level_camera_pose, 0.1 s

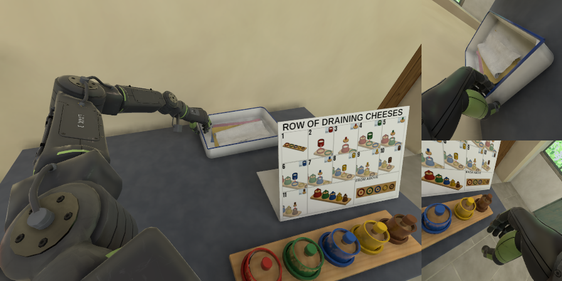R 401 415 77, -1 100 1, 71 0 71, 28, tips 15 25 124, 21 68 125, 4 68 125, -12 69 122, -27 71 109. L -42 536 655, 4 96 28, -97 11 -23, 15, tips 16 -33 124, 21 -63 125, 4 -63 125, -12 -64 122, -28 -65 109. Base. Head 45 42. Camera 574, 0 67 74, 100 0 0
R600604269499600501571500571028t500500500i500500500m500500500r500500500l500500500 L489634414504596528403511477015t500500500i500500500m500500500r500500500l500500500 B500500500 E500500

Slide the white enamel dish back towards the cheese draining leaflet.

R600604269499600501571500571029 L489634413504596528403511477016t500502501i500499500 E499500
